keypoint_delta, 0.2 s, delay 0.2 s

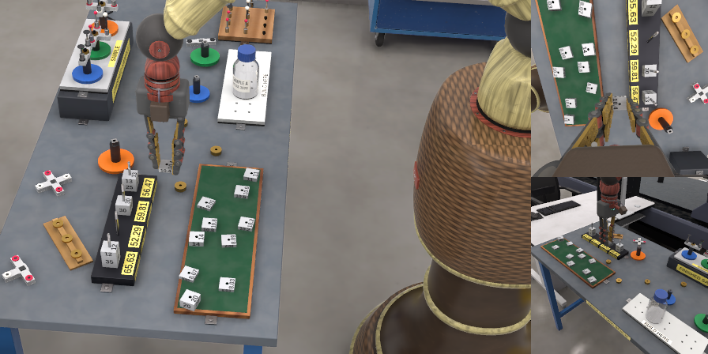R -145 1123 1310, 1 100 0, -100 1 8, 27. Camera 1231, 3 66 75, 100 -4 0

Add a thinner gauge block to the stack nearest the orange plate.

R432491514489500502506499499
